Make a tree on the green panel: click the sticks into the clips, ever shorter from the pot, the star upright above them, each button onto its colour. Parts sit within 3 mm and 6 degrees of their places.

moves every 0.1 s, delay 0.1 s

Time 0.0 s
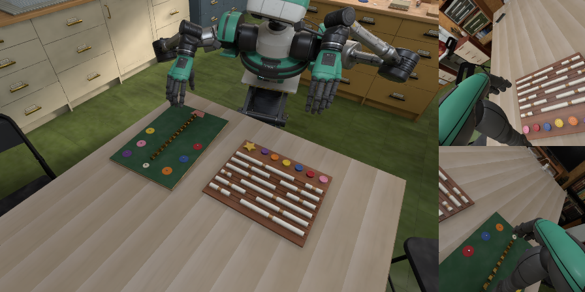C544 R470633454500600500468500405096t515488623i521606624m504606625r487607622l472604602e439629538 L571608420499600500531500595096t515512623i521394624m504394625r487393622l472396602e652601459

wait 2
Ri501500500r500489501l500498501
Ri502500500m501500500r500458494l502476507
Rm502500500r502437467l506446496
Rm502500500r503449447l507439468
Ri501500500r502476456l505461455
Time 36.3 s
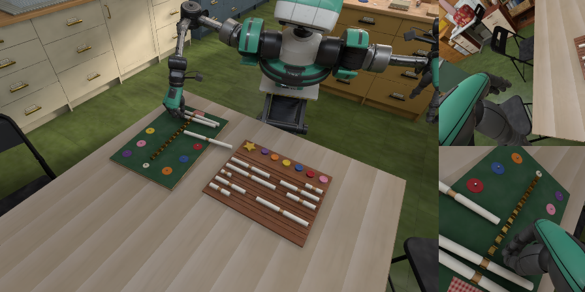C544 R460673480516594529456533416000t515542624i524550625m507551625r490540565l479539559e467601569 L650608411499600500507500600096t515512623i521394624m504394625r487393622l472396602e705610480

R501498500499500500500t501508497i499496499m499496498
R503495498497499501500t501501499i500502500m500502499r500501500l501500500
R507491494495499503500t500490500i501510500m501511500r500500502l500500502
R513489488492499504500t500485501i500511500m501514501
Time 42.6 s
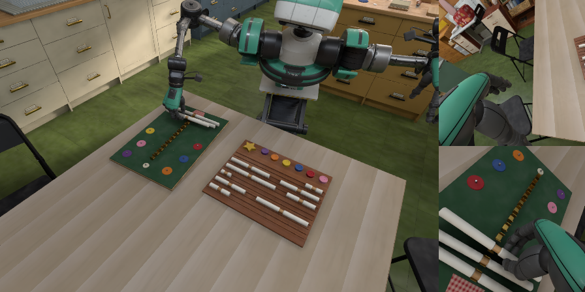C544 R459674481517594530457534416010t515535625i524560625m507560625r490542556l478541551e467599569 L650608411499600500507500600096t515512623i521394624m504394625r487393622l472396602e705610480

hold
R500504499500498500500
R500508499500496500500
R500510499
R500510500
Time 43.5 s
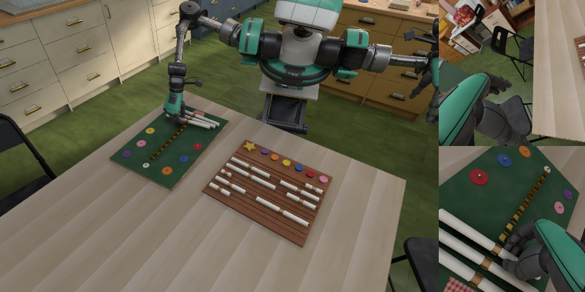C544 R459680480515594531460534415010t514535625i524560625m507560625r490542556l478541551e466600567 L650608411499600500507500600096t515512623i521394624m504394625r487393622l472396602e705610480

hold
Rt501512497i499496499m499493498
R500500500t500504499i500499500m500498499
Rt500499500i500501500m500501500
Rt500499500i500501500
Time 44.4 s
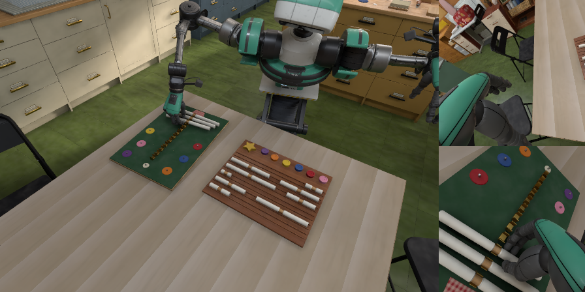C544 R459680480515594531460534415016t514532625i524562625m507562626r490542556l478541551e466600567 L650608411499600500507500600096t515512623i521394624m504394625r487393622l472396602e705610480

R500499500t500498500r500499502l500499501
R500498500t501499500i500499500r500497503l501498503
R500495500r500499506l500498505
R500491500i500501500r500499504
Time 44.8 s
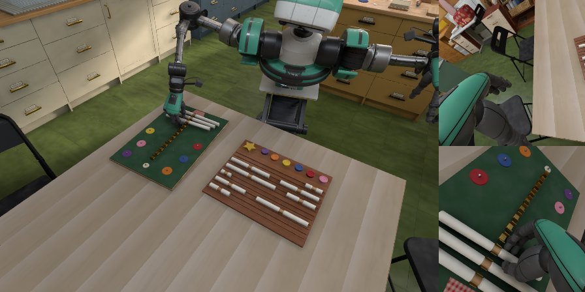C544 R459680480515594531460534415017t514530625i524562625m507563626r490541558l478540552e466600567 L650608411499600500507500600096t515512623i521394624m504394625r487393622l472396602e705610480

R501487500r500500503
R505483496499500500500r500500502l501500502
R510480490498500501500r500500502e499505500
R518481480497501502500r500500502l501500502
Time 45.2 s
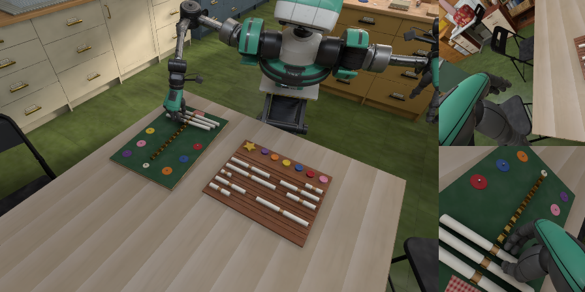C544 R460675479515594530460534415018t515530625i524563625m507563626r490540563l478539556e467600568 L650608411499600500507500600096t515512623i521394624m504394625r487393622l472396602e705610480

R526484472496502503500r500500502l500500502
R531487466495502503500r500500502
R534489464495502503500
R535492463495502503500l500500501
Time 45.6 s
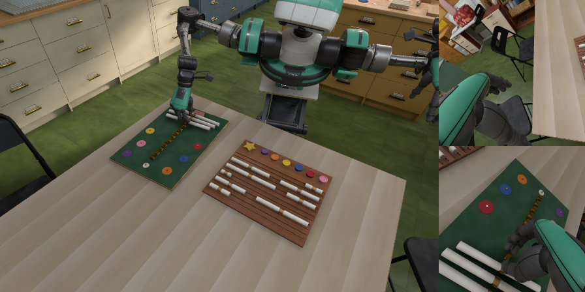C544 R470668468512596524457527414018t515530625i524563625m507563626r490540565l479539559e463605562 L650608411499600500507500600096t515512623i521394624m504394625r487393622l472396602e705610480

R535495462494501503500
R535497461494501503500
R536497462495502503500
R536498462495502503500e501530446
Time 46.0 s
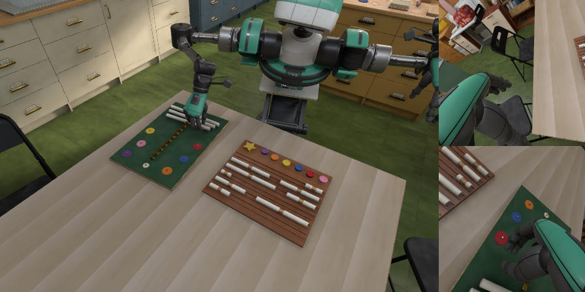C544 R485666452508598516454518413018t515530625i524563625m507563626r490540566l478539560e458617544 L650608411499600500507500600096t515512623i521394624m504394625r487393622l472396602e705610480

R535499462494502503500
R535500462494502503500
R536502462495501503500
R536504461495501503500
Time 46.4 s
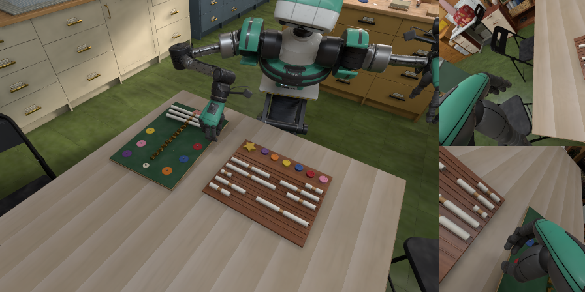C544 R500665435505600508451509414018t515530625i524563625m507563626r490540566l478539560e460629521 L650608411499600500507500600096t515512623i521394624m504394625r487393622l472396602e705610480

R535505462494502503500
R534506464494502503500
R532508466494502503500
R526510471494501503500e521506471
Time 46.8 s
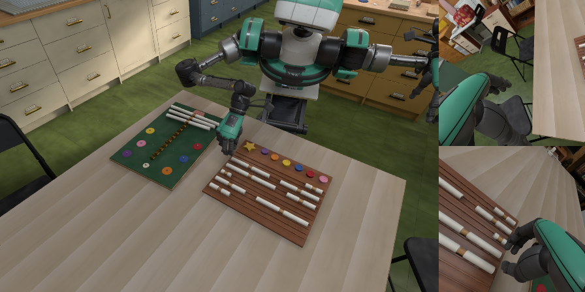C544 R514668418500600501448501414018t515530625i524563625m507563626r490540566l478539560e470637501 L650608411499600500507500600096t515512623i521394624m504394625r487393622l472396602e705610480

R520511478495501503500
R512510487496501502500
R506508494497501501500
R502505499
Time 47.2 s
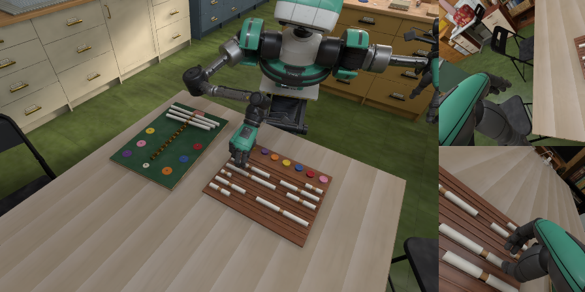C544 R523672408496600494447493415018t515530625i524563625m507563626r490540566l478539560e478640491 L650608411499600500507500600096t515512623i521394624m504394625r487393622l472396602e705610480

hold
R500500500
hold
R499501500t500499499i500502500m500501499
R499509500
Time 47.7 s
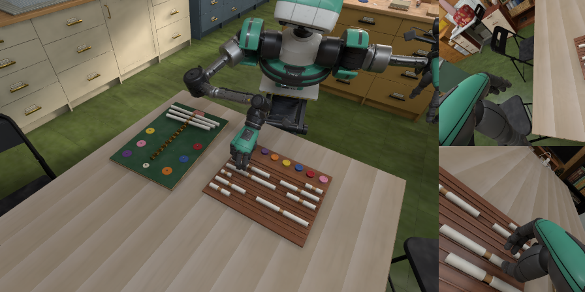C544 R524673407496600493447492416018t515530625i524563625m507563626r490540566l478539560e478641491 L650608411499600500507500600096t515512623i521394624m504394625r487393622l472396602e705610480

R499517499500500501500
R499519499
R500517500
R500513501
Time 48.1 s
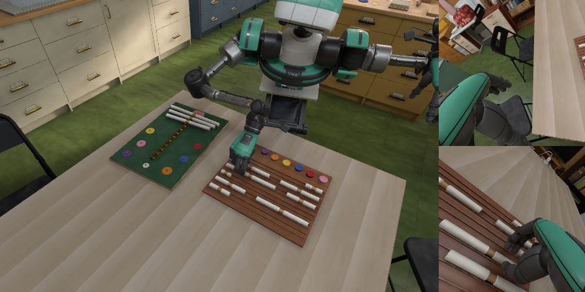C544 R523679407495600493447491416020t515530624i524564625m507564625r490540566l478539560e479643491 L650608411499600500507500600096t515512623i521394624m504394625r487393622l472396602e705610480

R500510501
R500505500
hold
hold
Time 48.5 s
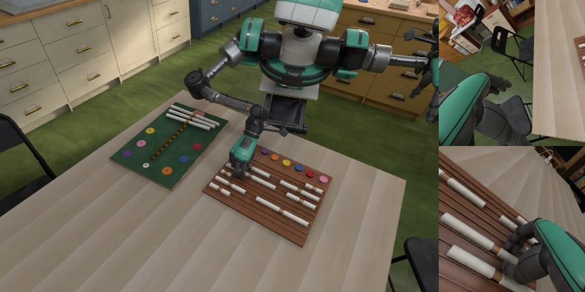C544 R523683407495600493447491416020t514530624i524565625m507564625r490540566l478539560e479644492 L650608411499600500507500600096t515512623i521394624m504394625r487393622l472396602e705610480

Rt501502500i500498500m500498500
Rt501504500i500496500m500496500
Ri500496500
Rt501504500i500495500m500496500
Rt501504500i500495500m500496500
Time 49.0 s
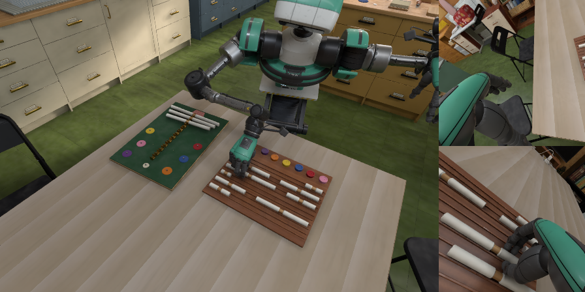C544 R524683407495600493447491416016t514530624i524561625m507561625r490540566l478539560e479644492 L650608411499600500507500600096t515512623i521394624m504394625r487393622l472396602e705610480

Rt501505500i500495500m500496500
Rt501503500i499500500m500501500
Rt501507498i499497499m499498499
Rt502512496i498495498m499496498r500500497l501500498
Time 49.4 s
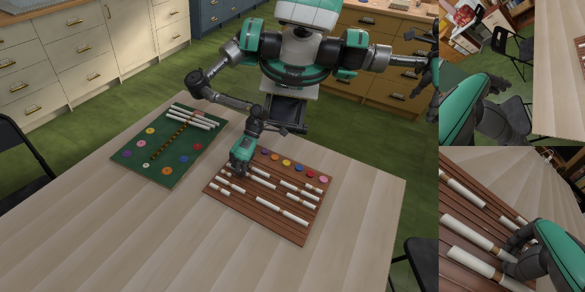C544 R523683407495600493447491416014t514530625i524559626m507559625r490540566l478539560e479644492 L650608411499600500507500600096t515512623i521394624m504394625r487393622l472396602e705610480

Rt502516495i499492497m499493497
Rr500500497l501501497
R500499500m500493497r500500497l501500497
R500495500r500500497
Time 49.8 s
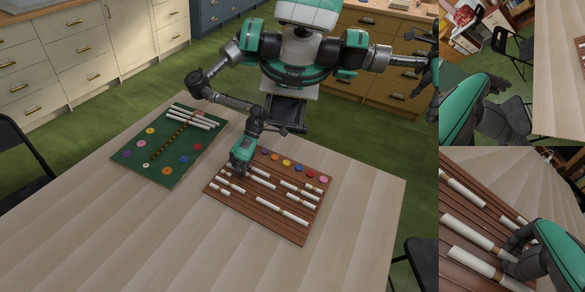C544 R523683407495600493447491416011t514532624i524558625m506558625r490540563l479540557e479644492 L650608411499600500507500600096t515512623i521394624m504394625r487393622l472396602e705610480

R500489500r500500497l500500498
R499484501
R495481505501500499500r500501497l500500498e494490502
R490480510502500498500e489488507
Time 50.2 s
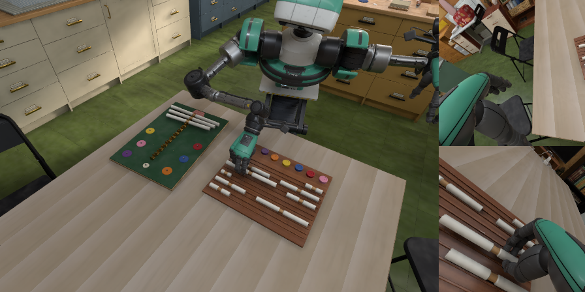C544 R523678408495600493447491416011t514532624i524558625m507558625r490540560l479540554e479643492 L650608411499600500507500600096t515512623i521394624m504394625r487393622l472396602e705610480

R481480518503499498500l500501498
R472483526505499498500
R466487532506499497500r499501499l500501499
R465490535506498496500
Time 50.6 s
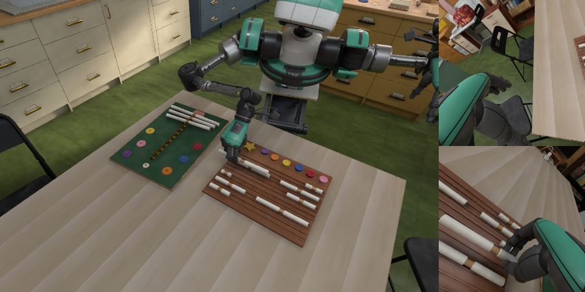C544 R514671416498600498447498415011t514532624i524558625m507558625r490541558l479540552e472638498 L650608411499600500507500600096t515512623i521394624m504394625r487393622l472396602e705610480

R464492536505498497500
R463494536505499497500r500501499l500501499
R462496536506499497500e482476549
R463497536506499496500
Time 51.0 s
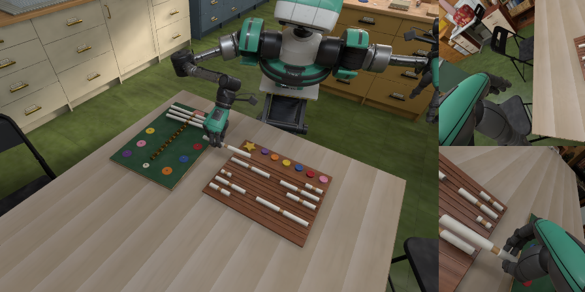C544 R499668432503600505449506414011t514532624i524558625m507558625r490542557l478541552e462633517 L650608411499600500507500600096t515512623i521394624m504394625r487393622l472396602e705610480

R463498536506499496500
R463499536506499497500
R463500535505499497500
R463501535505499497500
